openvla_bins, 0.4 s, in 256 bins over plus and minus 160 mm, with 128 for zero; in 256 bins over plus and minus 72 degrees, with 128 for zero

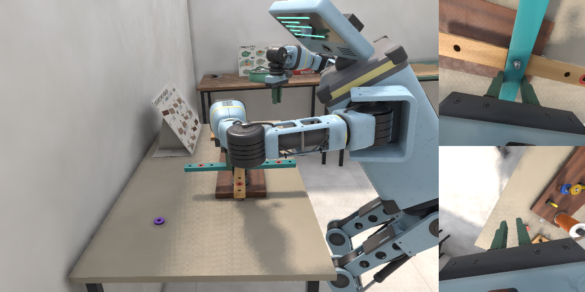R 266 -210 1512, 7 92 38, -74 30 -60, 20. L 37 67 1179, 7 92 39, -5 39 -92, 35. Base. Camera 617, -7 -92 -38

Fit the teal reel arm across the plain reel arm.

128 128 128 128 128 128 46 128 131 129 128 128 128 0 128 128 128
